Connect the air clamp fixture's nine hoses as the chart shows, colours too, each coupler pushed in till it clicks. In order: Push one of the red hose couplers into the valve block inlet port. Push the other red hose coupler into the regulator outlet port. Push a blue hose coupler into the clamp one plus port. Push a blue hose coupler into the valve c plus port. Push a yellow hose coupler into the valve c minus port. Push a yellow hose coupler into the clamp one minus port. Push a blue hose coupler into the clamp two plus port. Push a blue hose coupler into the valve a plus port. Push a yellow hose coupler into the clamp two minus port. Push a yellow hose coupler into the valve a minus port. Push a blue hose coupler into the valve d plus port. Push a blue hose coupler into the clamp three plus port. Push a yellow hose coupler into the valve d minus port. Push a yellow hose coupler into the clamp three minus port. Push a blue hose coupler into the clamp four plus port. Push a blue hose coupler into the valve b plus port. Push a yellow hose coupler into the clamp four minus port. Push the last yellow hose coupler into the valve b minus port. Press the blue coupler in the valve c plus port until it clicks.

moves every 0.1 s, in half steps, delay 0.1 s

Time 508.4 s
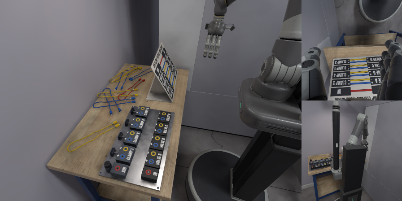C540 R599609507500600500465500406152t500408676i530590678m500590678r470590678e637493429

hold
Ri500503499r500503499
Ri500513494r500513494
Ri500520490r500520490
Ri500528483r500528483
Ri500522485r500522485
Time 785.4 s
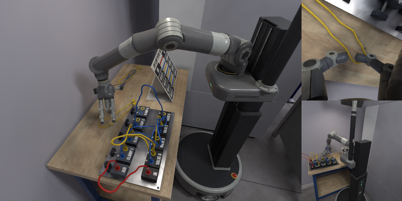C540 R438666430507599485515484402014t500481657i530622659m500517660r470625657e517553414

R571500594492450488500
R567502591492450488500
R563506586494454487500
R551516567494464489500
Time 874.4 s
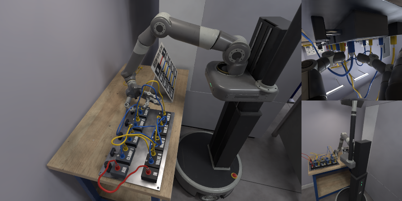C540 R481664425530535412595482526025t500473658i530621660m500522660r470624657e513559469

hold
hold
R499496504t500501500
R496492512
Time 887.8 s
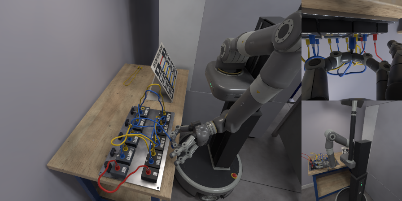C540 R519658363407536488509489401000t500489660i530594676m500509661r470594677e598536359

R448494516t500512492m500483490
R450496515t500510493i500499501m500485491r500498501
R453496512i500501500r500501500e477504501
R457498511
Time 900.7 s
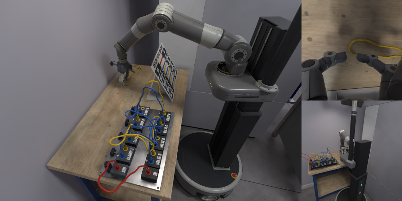C540 R447673516496599510525491596020t500477658i530625657m500521660r470619662e514549460

R497534499t500504498i500499501m500494497r500504496
R500528500501500502500t500509496i500495504m500487494r500499501
R502522499t500501500i500502498m500498500r500501498
R502516499t500498502m500505504r500502498
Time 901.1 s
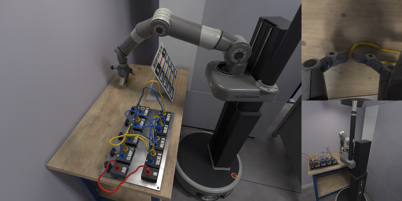C540 R446681516496599510526491596006t500482656i530622660m500512656r470622659e513554460

R500510500r500502498
Rr500505496
R500502500
Rm500501500r500503497
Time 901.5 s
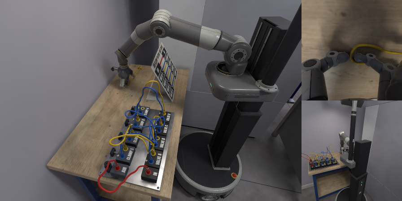C540 R446683516495599510526491596011t500481658i530624658m500516660r470621660e512556461

hold
Rt500505500m500495500
hold
Rm500495500
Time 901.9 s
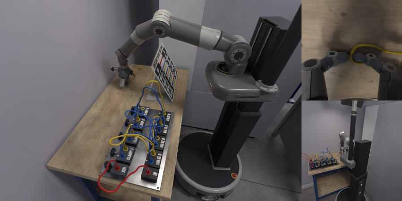C540 R446684516495599510526491596009t500483658i530624657m500515660r470625657e512556461

Rt500504500m500495499
Rm500495500
Rt500503500m500495500
Rt500504500m500495500
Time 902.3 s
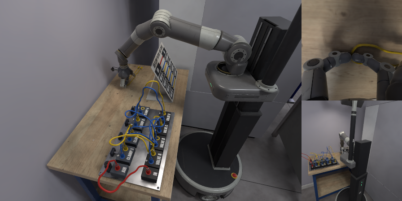C540 R446684516495599510526491596000t500487658i530624657m500509660r470625657e512556461

Rt500504500m500495500
Rt500500499m500498499
Rt500507496i500497502m500488493r500496503
Rt500513491i500493506m500478485r500493506
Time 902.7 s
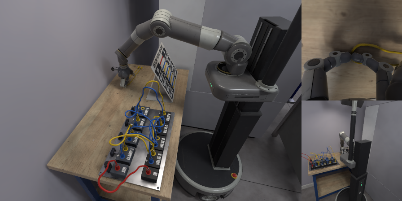C540 R446683516495599510526491596000t500487659i530624657m500508661r470625657e512555461

Rt500518488i500492506m500472479r500493506
R500500500i500492506r500492506
R500496500i500492506r500492506
R499490498i500492505r500492506
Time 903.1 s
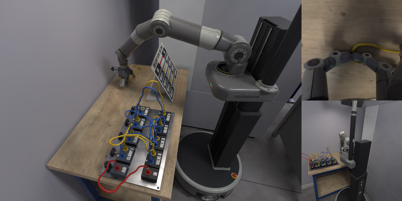C540 R446683516495599510526491596000t500488659i530615664m500508661r470616664e512555461

R497482491t500518487i500492505r500492505
R494478483i500492505r500492505
R492480471i500492505r500492505
R489482462i500492505r500492505
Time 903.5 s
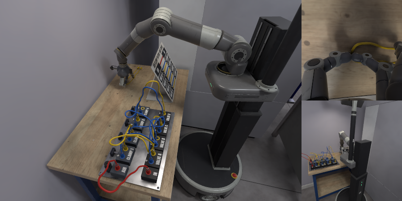C540 R445679514495599510526491596000t500488659i530605671m500508661r470606670e513553459

R487486450i500491504r500492504
R485490439r500495502
R483494432i500496502r500497501
R481496426502498499500r500497501
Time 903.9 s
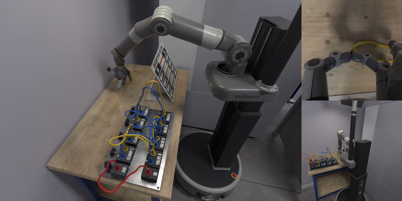C540 R442677502495599510526491596000t500488659i530595676m500508661r470597675e513550452

R480498424i500499501
R482498424
R482500424
R480498424
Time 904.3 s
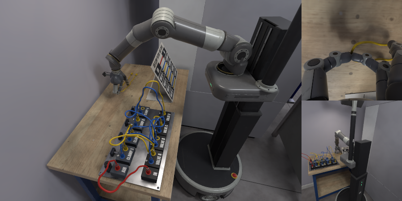C540 R438676485495599511525491596000t500488659i530595676m500508661r470595676e513550441

R480498424
R482498424502500499500
R482500424
R480500424
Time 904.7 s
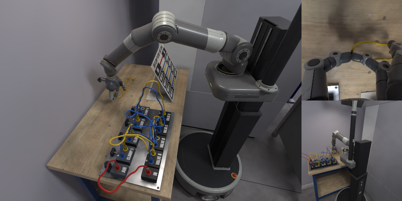C540 R434676468495599512525489596000t500488659i530595677m500508661r470595676e513551431

R482502424499500498500
R482504424
R482504424
R483502426501500497500
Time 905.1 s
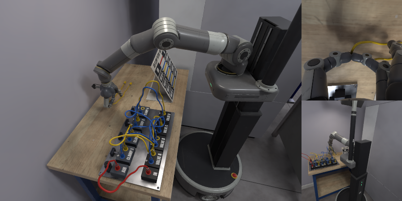C540 R430676451496599512525489596000t500488659i530595677m500508661r470595676e514555422

R483502426
R482504424
R483504427
R484504434500500500500
